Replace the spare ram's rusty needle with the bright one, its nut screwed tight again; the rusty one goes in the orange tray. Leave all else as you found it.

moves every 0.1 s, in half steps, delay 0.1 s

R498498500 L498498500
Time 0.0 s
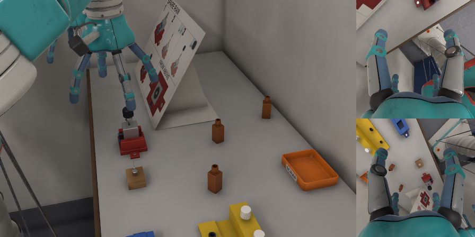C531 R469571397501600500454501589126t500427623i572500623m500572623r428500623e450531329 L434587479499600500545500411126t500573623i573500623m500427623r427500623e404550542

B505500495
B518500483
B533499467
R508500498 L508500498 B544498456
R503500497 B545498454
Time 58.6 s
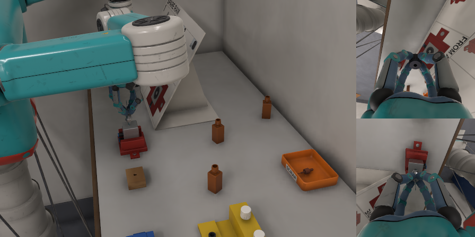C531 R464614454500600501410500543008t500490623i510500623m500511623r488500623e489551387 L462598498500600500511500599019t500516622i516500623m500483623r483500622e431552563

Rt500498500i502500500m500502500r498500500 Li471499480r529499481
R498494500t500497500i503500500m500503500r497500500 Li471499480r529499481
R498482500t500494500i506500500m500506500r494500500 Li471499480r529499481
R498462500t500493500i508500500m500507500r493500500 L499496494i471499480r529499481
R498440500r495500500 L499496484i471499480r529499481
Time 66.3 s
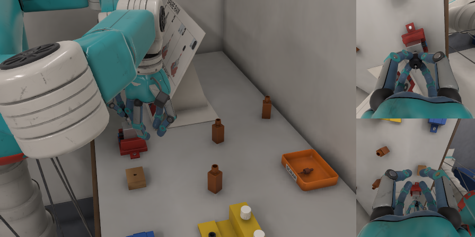C531 R482597402500600500410500543026t500481623i520500623m500520624r480500623e466542332 L464617454500600500411500454020t500516622i516500623m500483622r483500623e446558524

L498498500500612500500i471498481r529498481
L498498500500612500500i471498481r529498481
L498498500502610500500i471498481r529498481
L498498500502610500500i471498481r529498481
L498498500502610500500i471498481r529498481
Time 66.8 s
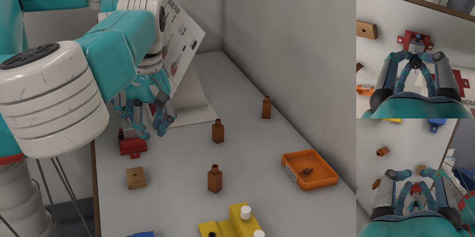C531 R482597402500600500410500543026t500481623i520500623m500520624r480500623e466542332 L464617454500600500415500552020t500516622i516500623m500483622r483500623e446558525

L498498500500602500500t500484492i477499487m500524486r523499487
L498498500500566500500t500495497i492499496m500509496r509499496
L498498500500526500500t500501500i501500500m500499500r499500500
Lt500502500i502500500m500498500r498500500
Lt500503500i503500500m500497500r497500500
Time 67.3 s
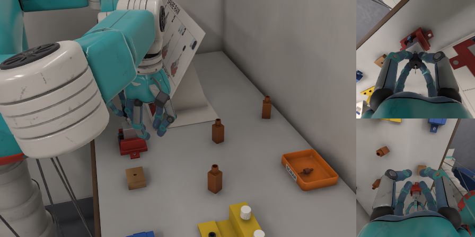C531 R482597402500600500410500543026t500481623i520500623m500520624r480500623e466542332 L464617455500600500459500591022t500517622i517500623m500482623r482500623e446558525

Lt500504500i504500500m500497500r497500500
Lt500506500i507500500m500495500r495500500
hold
L500498498500470500500i504500500
L500498498500426500500
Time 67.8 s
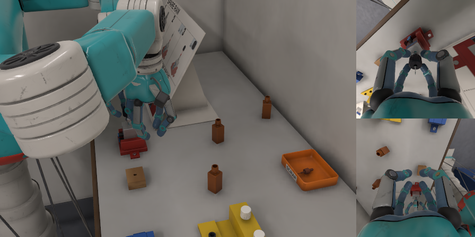C531 R482597402500600500410500543026t500481623i520500623m500520624r480500623e466542332 L464617455500600500457500590035t500524623i524500623m500476623r476500623e446558525

L500498500500400500500
L498498500498392500500
L498496500498388500500
L498496500500390500500
L500498498500390500500e500506500
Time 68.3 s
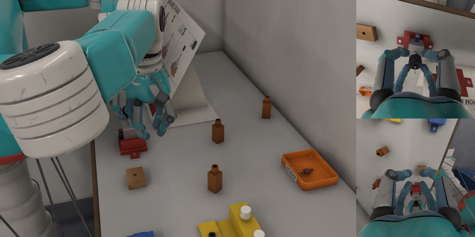C531 R482597402500600500410500543026t500481623i520500623m500520624r480500623e466542332 L464617455500600500404500528036t500525623i525500623m500475623r475500623e446558525

L500498498500390500500
L498498500500390500500
L498496500500390498500
L498498500498388498500
L500498500498388500500
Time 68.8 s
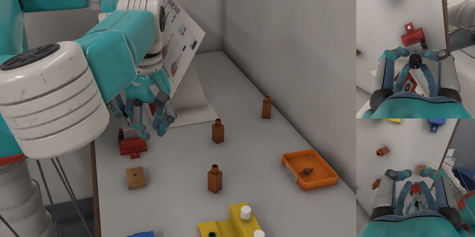C531 R482597402500600500410500543026t500481623i520500623m500520624r480500623e466542332 L464617455500600500426501433036t500525623i525500623m500475623r475500623e446558525

L500498500498390500500
L498496498500390500500
L498496498500390500500e500508498
L498498498500390500500
L500498500498388500500
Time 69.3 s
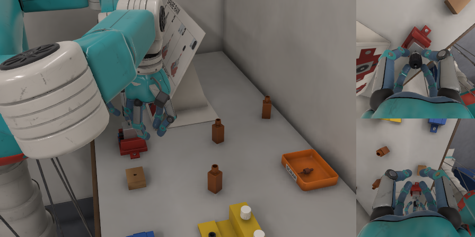C531 R482596402500600500410500543026t500481623i520500623m500520624r480500623e466541332 L464617454500600500529500404036t500525623i525500623m500475623r475500623e446559525

L500498500498388500500
L498498500500390500500
L498498498500390500500
L498498498500390500500
L500498498500390500500
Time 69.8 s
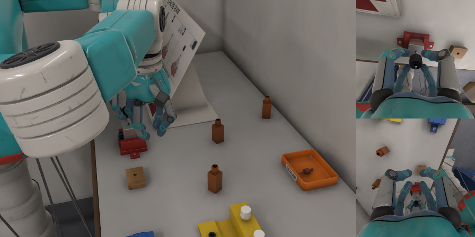C531 R482597402500600500410500543026t500481623i520500623m500520624r480500623e466541332 L464617454500600500597500477036t500525623i525500623m500475623r475500623e446559525

L500498500500390500500
L498496500500390500500
L498496500498390500500
L498498498498390498500i499500500r501500500
L500498500500390500500t500496500i495500500m500505500r505500500
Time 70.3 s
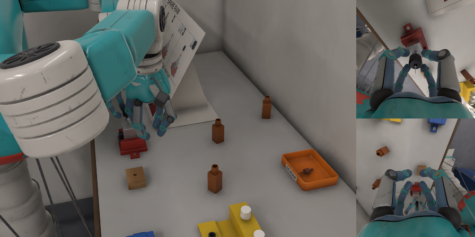C531 R482597402500600500410500543026t500481623i520500623m500520624r480500623e466541332 L464617454500600500570500571036t500525623i525500623m500475623r475500623e446559525

L500498500500390500500e500508500
L498496498500418500500t500496501i495500500r505500500
L496498499500464500500t500496501i495500500m500505500r505500500
L498496500500492500500t500496500i495500500m500505500r505500500
Lt500495500i495500500m500505500r505500500
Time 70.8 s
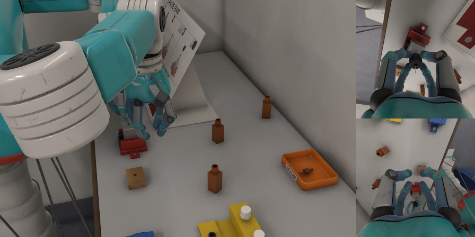C531 R482597402500600500410500543026t500481623i520500623m500520624r480500623e466542332 L464617454501600500510500599025t500520624i519500623m500481623r481500623e446560525

Lt500498499i498500499m500502499r502500499
L500498500500528500500t500490495i485500493m500514493r515500493
L500498500500572500500t500482490i474500484m500525485r525500484
L500498500500602500500t500478486i469500478m500530479r531500478
L498498498502610500500t500479487r530500479
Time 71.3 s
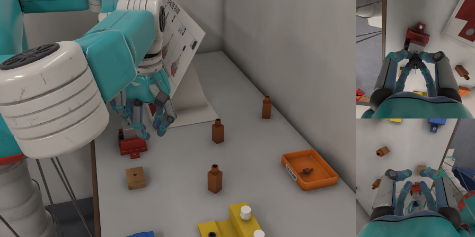C531 R482597402500600500410500543026t500481623i520500623m500520624r480500623e466542332 L464617454500600500534500594021t500517623i518500623m500483623r483500623e446560525

L498496500502610500500i470500479m500529480r529500480
L500496500500612500500i470500480
L500496500500610500500
L500496500500610498500
L500496500502610498500
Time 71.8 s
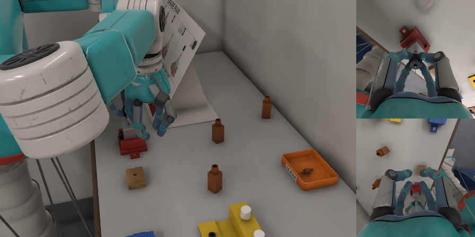C531 R482596402500600500410500543026t500481623i520500623m500520624r480500623e466542332 L464618454500600500600500509020t500517622i517500623m500483622r484500622e446560525

L500496500502610498500
L500496500502612500500
L500496500500610500500
L500496500500610500500
L500496500500610500500
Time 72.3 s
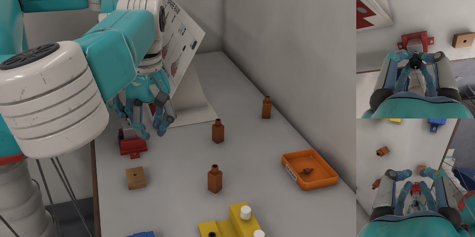C531 R482597402500600500410500543026t500481623i520500623m500520624r480500623e466542332 L464618454500600500567500426020t500517622i517500623m500483622r484500622e446559525

L500496500502612498500
L500496498502612498500
L500496498502612500500
L500496498500610500500
L500496498500610500500
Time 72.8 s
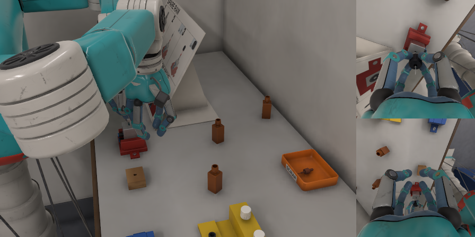C531 R482596402500600500410500543026t500481623i520500623m500520624r480500623e466542332 L464618454500600500471501404020t500517622i517500623m500483622r484500623e446558524

L500496498500610500500
L500496498500612500500
L500496498500610500500
L500496498500610500500
L500496498502610498500
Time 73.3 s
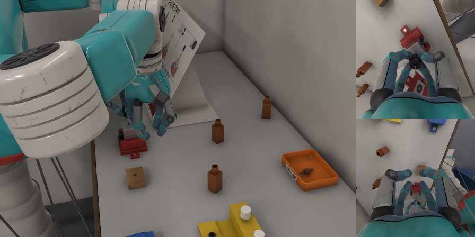C531 R482597402500600500410500543026t500481623i520500623m500520624r480500623e466542332 L464618455500600500401500485020t500517622i517500623m500483622r484500623e446558525

L500496498502610498500
L500496498500610500500
L500498498500610500500
L500498498500610500500t500481489i471500481m500528482r528500481
L500496498500582500500t500490496i485500493m500514493r515500493
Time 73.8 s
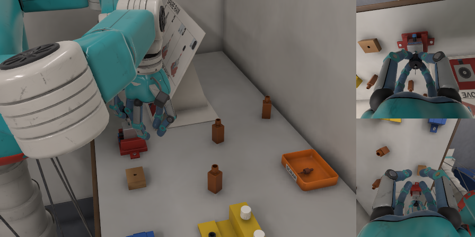C531 R482596402500600500410500543026t500481623i520500623m500520624r480500623e466542332 L464618455500600500429500570020t500517622i517500623m500484622r484500622e446558525

L500496498500540500500t500501500i499500500m500500501r500500501
Lt500502500i501500500m500498500r498500500
Lt500502500i502500500m500497500r497500500
Lt500503499i503500499m500497499r497500499
Lt500505500i505500500m500495500r494500500
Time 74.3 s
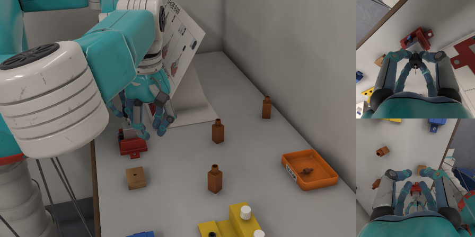C531 R482597402500600500410500543026t500481623i520500623m500520624r480500623e466542332 L464618454500600500460500592025t500520623i520500623m500481623r481500623e446558525

Lt500505500i505500500m500495500
L498498500500486500500
L498498500500446500500m500497500
L498498500500408500500r499500500
L498498498500392500500r499500500
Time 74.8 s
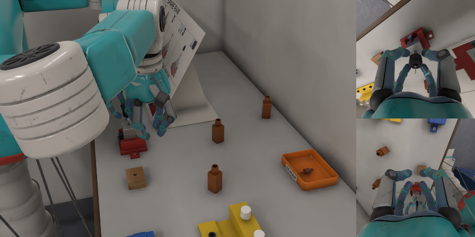C531 R482597402500600500410500543026t500481623i520500623m500520624r480500623e466542332 L464618454500600500437500578036t500525623i525500623m500476623r476500623e446558525

L498498498500390500500
L498498500498390500500
L498498500498388500500
L498496500498388500500e500508500
L498496500500390500500
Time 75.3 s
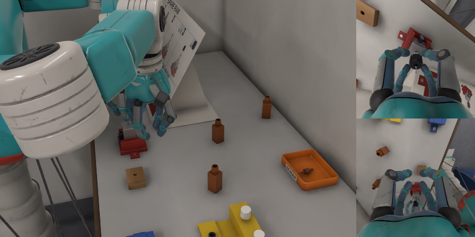C531 R482597402500600500410500543026t500481623i520500623m500520624r480500623e466542332 L464618454500600500400500496037t500525623i525500623m500475623r475500623e446558525

L498498500500390500500
L498498500500390500500
L498498498498390500500
L498498500500390498500
L498498500500390500500
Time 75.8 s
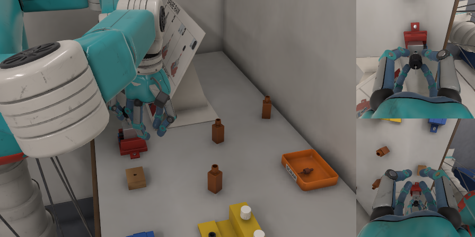C531 R482597402500600500410500543026t500481623i520500623m500520624r480500623e466541332 L464618454500600500452500413037t500525623i525500623m500475623r475500623e446559525

L498496500500390500500
L500496498498390500500
L500496498498388498500
L498498500500388500500
L498498500500390500500
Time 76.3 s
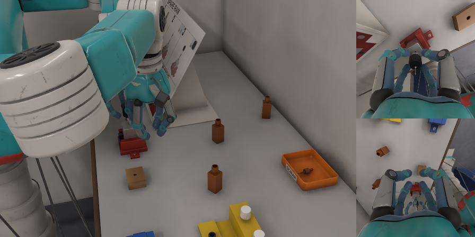C531 R482597402500600500410500543026t500481623i520500623m500520624r480500623e466541332 L464618454500600500550499414037t500525623i525500623m500475623r475500623e446559525

L498498500500390500500e500510500
L498498500500390500500
L498498500498390500500
L498496498498390500500
L498498498500390500500
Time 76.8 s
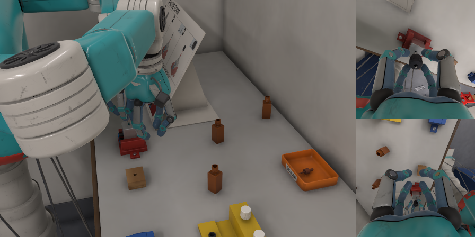C531 R482597402500600500410500543026t500481623i520500623m500520624r480500623e466541332 L464618455500600500600500498037t500525623i525500623m500475623r475500623e446560525

L498498500500388500500
L498498500500388500500
L498498500498390500500t500495500i495500500m500504500r505500500
L500498498498390500500
L500496500500402500500t500495500i495500500r505500500
